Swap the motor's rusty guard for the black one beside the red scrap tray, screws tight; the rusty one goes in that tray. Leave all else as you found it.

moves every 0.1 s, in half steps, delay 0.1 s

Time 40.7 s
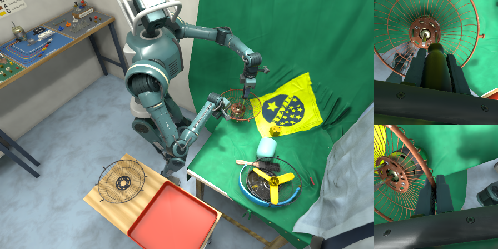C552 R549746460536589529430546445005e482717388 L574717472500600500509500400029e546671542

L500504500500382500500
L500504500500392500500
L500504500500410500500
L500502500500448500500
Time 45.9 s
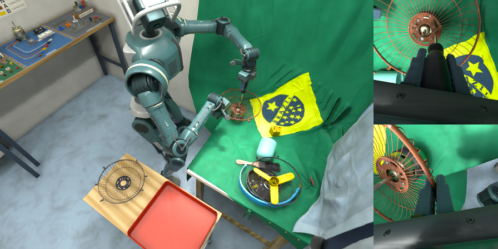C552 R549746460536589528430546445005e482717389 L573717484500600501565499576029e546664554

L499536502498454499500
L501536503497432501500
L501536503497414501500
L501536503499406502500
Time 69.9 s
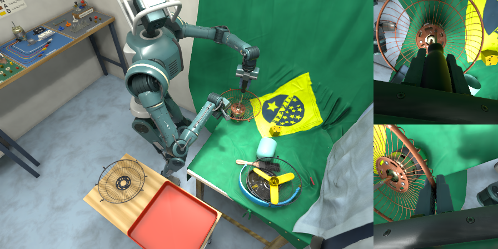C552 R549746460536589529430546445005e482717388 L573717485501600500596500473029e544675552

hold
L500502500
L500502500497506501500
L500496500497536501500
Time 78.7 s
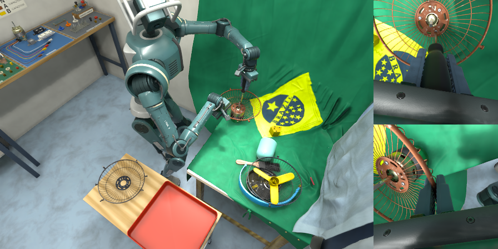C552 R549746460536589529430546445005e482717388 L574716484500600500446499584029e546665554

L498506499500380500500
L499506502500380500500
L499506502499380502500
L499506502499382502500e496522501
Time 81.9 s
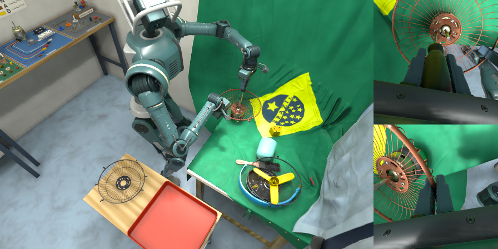C552 R549746460536589529430546445005e482717388 L574715485500600500426500432029e545668554

L500500500498618499500
L500500500500618500500
L500498500501618498500
L498498499501620498500
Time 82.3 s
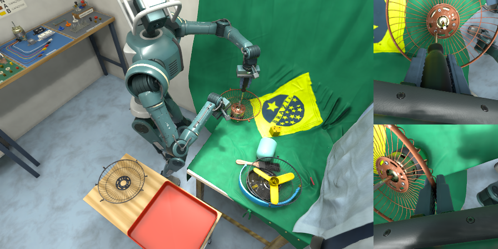C552 R549746460536589529430546445005e482717388 L574715484500600500401500515029e546666554

L500500500500618500500
L500500500500618500500
L498498499500618500500
L498498499500618500500
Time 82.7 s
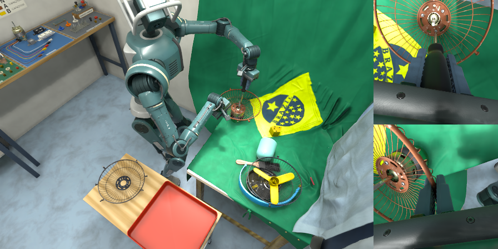C552 R549746460536589529430546445005e482717388 L574715484500600500450500587029e546664554

L500500500498618499500
L500500500499618497500
L499502502501614498500
L500504500500594500500
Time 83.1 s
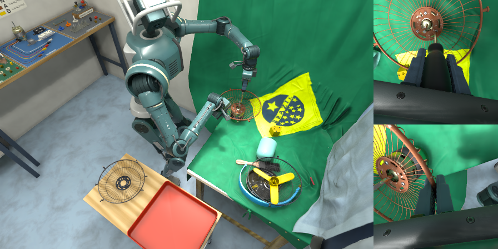C552 R549746460536589529430546445005e482717388 L573715484500600500536500593029e546663554

L500508500500518500500
L500510500500436500500
L498508499500396500500
L500506500500384500500
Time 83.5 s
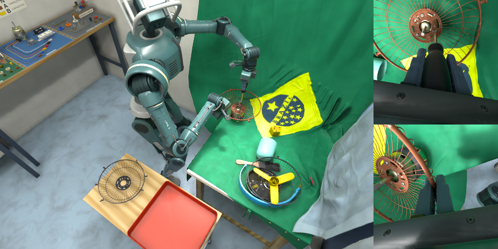C552 R549746460536589529430546445005e482717388 L574716484500600501531499595029e546663554

L500506500499380502500
L500506500499380502500
L500506500500382500500
L500506500500382500500
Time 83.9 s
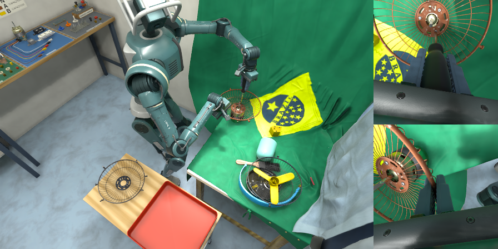C552 R549746460536589529430546445005e482717388 L574716484500600501446499584029e546665554

L499506502499380502500
L499506502499380502500
L499506502500380500500
L498506499500380500500
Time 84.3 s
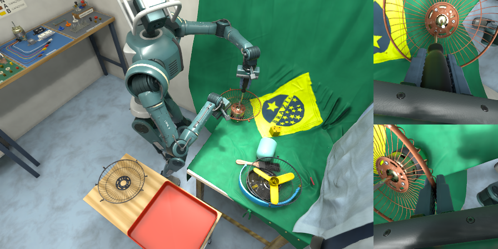C552 R549746460536589529430546445005e482717388 L574716485500600500400500509029e546666554

L498506499499382502500
L500506500499382502500
L499506502499380502500
L497506501499380502500
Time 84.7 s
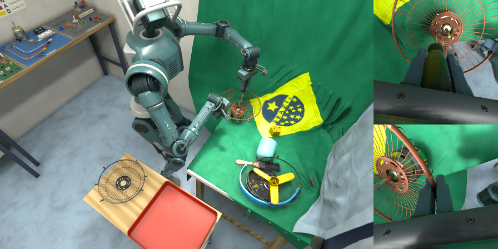C552 R549746460536589529430546445005e482717388 L574716485500600500430500428029e545668554

L498506499499380502500
L498506499499382502500
L498506499499382502500
L498506499499382502500
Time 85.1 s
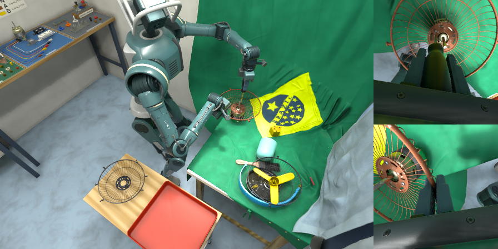C552 R549746460536589529430546445005e482717388 L574716485500600500512500401029e545670554

L498506499499380502500
L498506499499382502500e495524496
L498504499499394502500
L498502499499412502500
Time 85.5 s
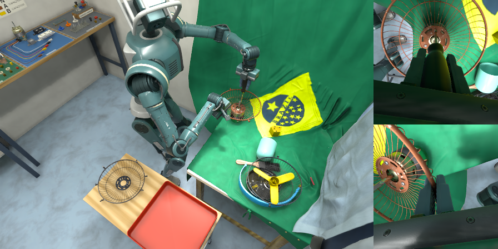C552 R549746460536589529430546445005e482717388 L573716485501600500584500446029e544674553

L498502499500448500500
L500502500500480500500
L500502500
hold
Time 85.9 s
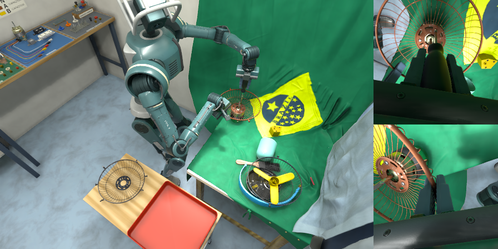C552 R549746460536589529430546445005e482717388 L573716485500600500597500477029e544675552

L500500500
L500490500500502500500
L500480500500510500500
L501482496498536499500
L502490494500564500500
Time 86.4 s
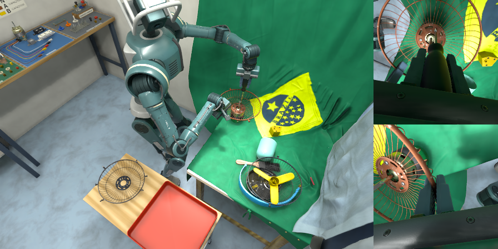C552 R549746460536589529430546445005e482717388 L573714484501600500595500470029e544674552

L504494493500584500500
L505496491501596498500
L503498491499602497500
L503498491500602500500
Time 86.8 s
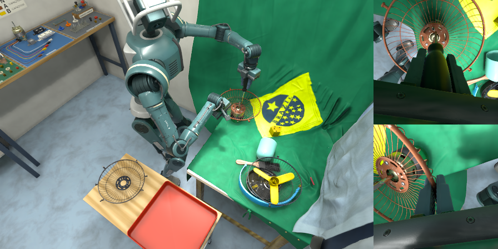C552 R549746460536589529430546445005e482717388 L574713483501600500557500418029e545671551

L503496492500602500500
L503498492499604497500
L503498492499602497500
L503498492501602498500
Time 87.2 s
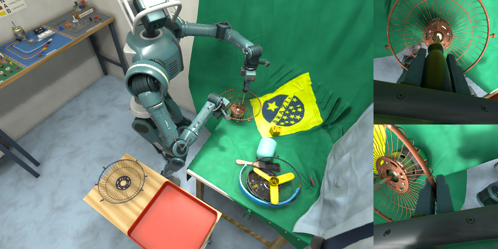C552 R549746460536589529430546445005e482717388 L575713481501600500483500402029e546669550

L501498490500604500500
L501498492500602500500
L501498492501602498500
L501498492501602498500
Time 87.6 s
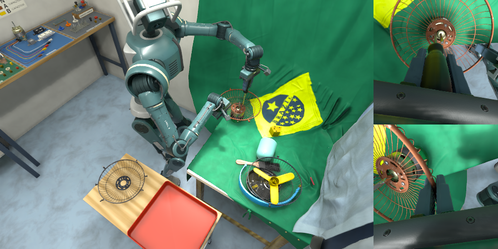C552 R549746460536589529430546445005e482717388 L575712479500600500419500442029e547666548

L499496491500604500500
L499498491500604500500
L499498491500602500500
L498498493499602497500
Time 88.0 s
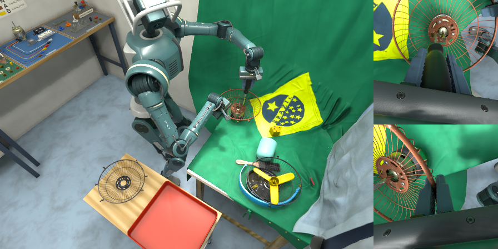C552 R549746460536589529430546445005e482717388 L575712477500600500401500517029e547664546

L498498493499602497500
L498498493500602500500
L497498491500604500500
L497498491501604498500
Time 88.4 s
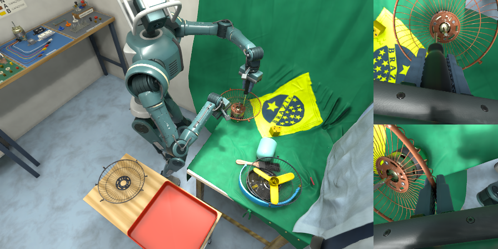C552 R549746460536589529430546445005e482717388 L575712475500600500441500581029e547663545

L496496492501604498500
L496496492500602500500
L496498492500602500500
L496500492501600498500
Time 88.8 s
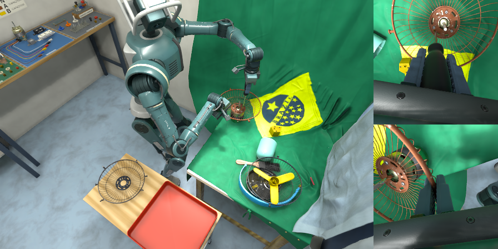C552 R549746460536589529430546445005e482717388 L574711473500600500515500599029e547661544

L496498494501580498500
L495498496500558500500
L497498497500530500500
L500500500500510500500
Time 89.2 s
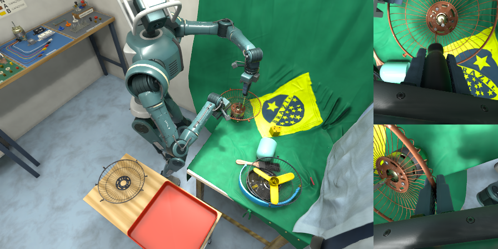C552 R549746460536589529430546445005e482717388 L573711472500600500564500577029e548660543

hold
hold
L500506500
L498514499
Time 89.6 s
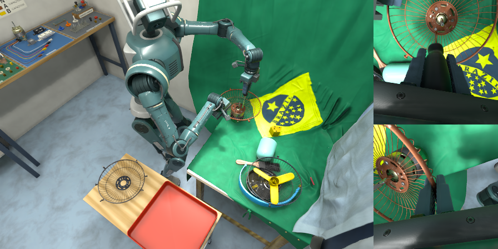C552 R549746460536589529430546445005e482717388 L574711472500600500565500576029e548660543

L498518499
L500518500
L500514500
L500512500500494500500
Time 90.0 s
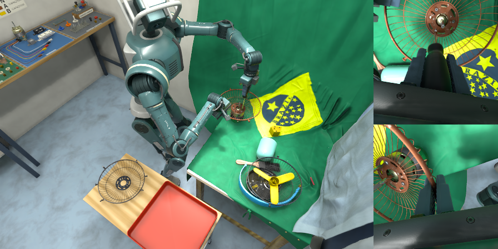C552 R549746460536589529430546445005e482717388 L574715472500600500565500576029e547662543

L500512500500464500500
L500510500500428500500
L498506499500402500500
L500506500500388500500
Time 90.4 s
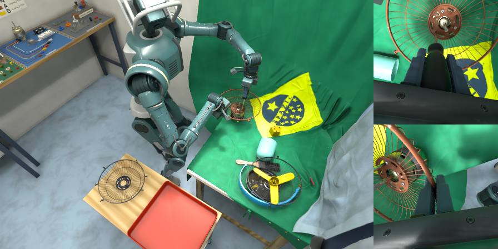C552 R549746460536589529430546445005e482717388 L573717472500600500533500594029e547664543

L500506500499382502500
L500506500499382502500
L500506500502382501500e497518497
L500506500502382501500
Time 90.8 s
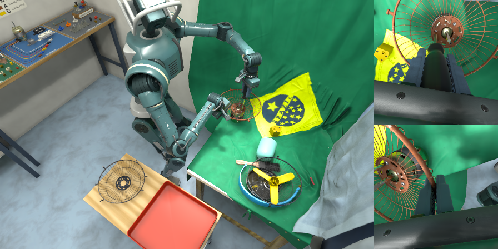C552 R549746460536589529430546445005e482717388 L574717472500600500449500586029e547665543

L499506502499380502500
L501506503499380502500
L499506502499380502500
L499506502502380501500
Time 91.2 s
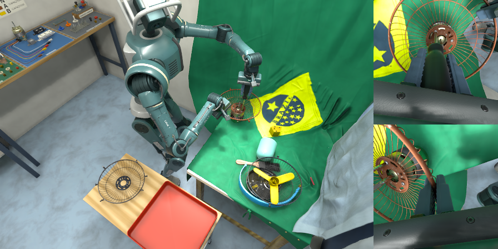C552 R549746460536589529430546445005e482716388 L574717472500600500401500513029e547668542

L499506502502382501500
L499506502501382503500
L499506502499382502500
L499506502499382502500
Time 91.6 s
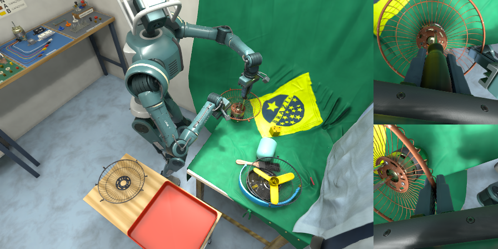C552 R549746460536589529430546445005e482716388 L574717472500600500428500431029e546670542

L499506502501380503500
L499506502501380503500
L499506502501382503500e495524496
L499506502499382502500
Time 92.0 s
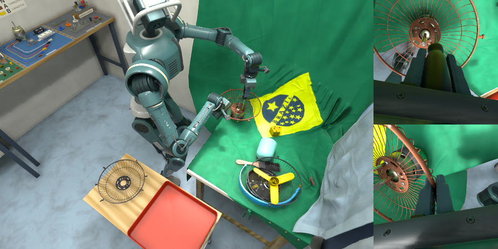C552 R549746460536589529431546445005e482716388 L574717472500600500509500400029e546672541

L497506501500382500500
L498506499502382501500
L500504500501386503500
L500504500499396502500
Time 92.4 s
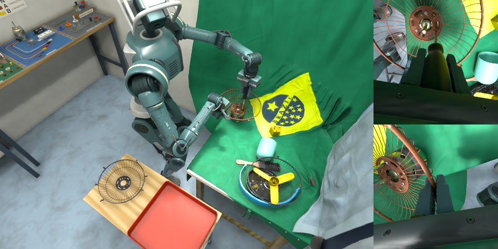C552 R549746460536589529431546445005e482717388 L574717472500600500583500444029e545676540

L499504502500438500500
L499504502500478500500
hold
hold
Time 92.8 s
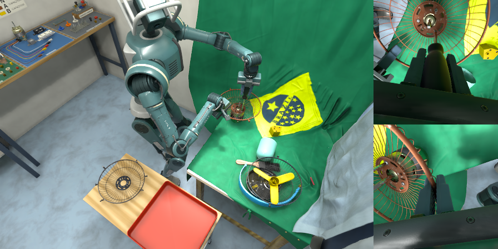C552 R549746460536589529431546445005e482717388 L574717472500600500598500480029e544678540

L500496500500538500500
L500490500500576500500e508470507
L500490500500600500500e509462511
L499494502500612500500
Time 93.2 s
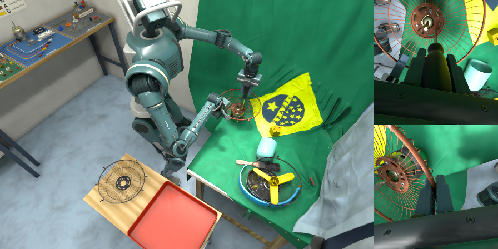C552 R549746460536589529431546445005e482717388 L574716472500600500584500445029e545675541

L500498500499616497500
L501500498499618497500
L500500500500618500500
L500498500500618500500
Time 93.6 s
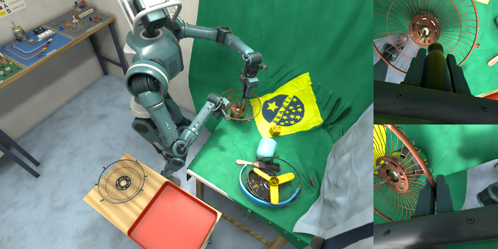C552 R549746460536589529430546445005e482717388 L574716472500600500511500401029e546671542

L500498500499618497500
L500498500499618497500
L500500500500618500500
L500500500500618500500
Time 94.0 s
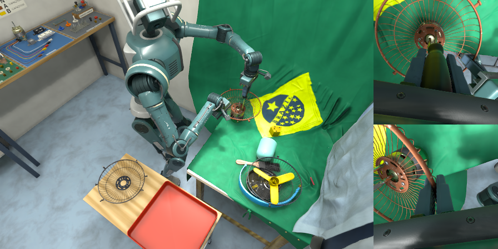C552 R549746460536589529430546445005e482717388 L574716472500600500429500429029e547668542

L498500499500620500500
L500498500499620497500
L500498500499618497500
L498500499500616500500
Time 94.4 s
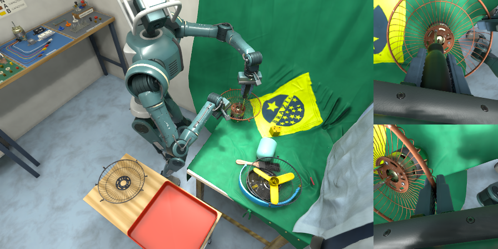C552 R549746460536589529431546445005e482717388 L574716472500600500401500512029e547666542

L498500499500618500500
L500500500500620500500
L499498502501618498500
L498498499499618497500
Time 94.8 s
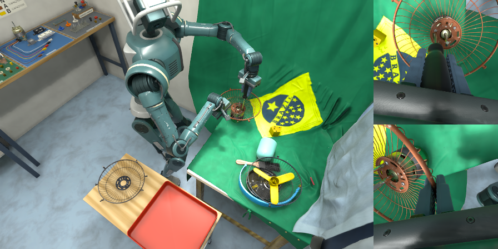C552 R549746460536589529430546445005e482717388 L574716472500600500447500585029e547664542

L498500499500618500500
L499500502500616500500
L500502500500614500500
L500504500501594498500
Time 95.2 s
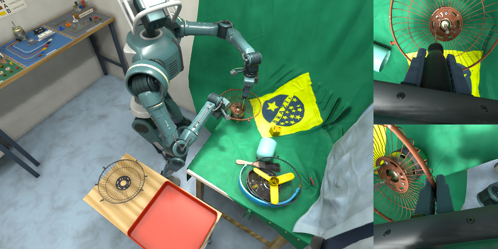C552 R549746460536589529431546445005e482717388 L573716472500600500532500595029e547662543

L500508500500518500500
L500510500500436500500
L500506500500396500500
L500506500500386500500
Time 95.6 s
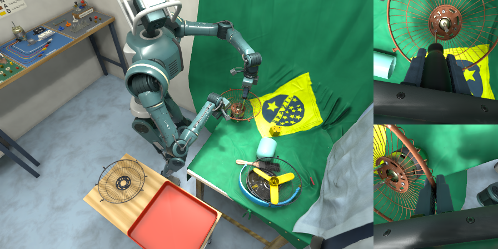C552 R549746460536589529431546445005e482717388 L573717472501600500527500596029e547663543

L500506500499382502500
L500506500499380502500
L500506500502380501500e497520497
L500506500502382501500
